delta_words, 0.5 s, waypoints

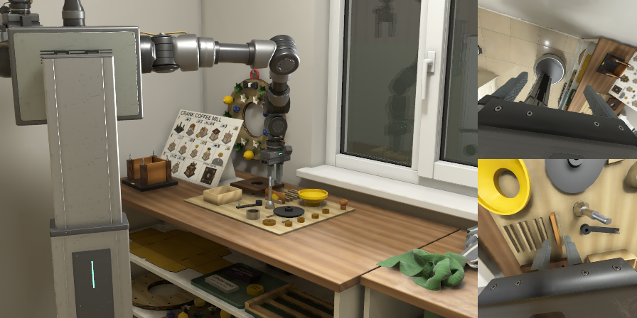R 127 580 2121, 0 100 0, -74 0 -67, 28. L -731 102 2084, 0 100 0, 72 0 69, 110. Base. Camera 666, 0 23 97, 100 1 0

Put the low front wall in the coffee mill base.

R down 41 away 1 tipaway 0 L right 0 B500500500
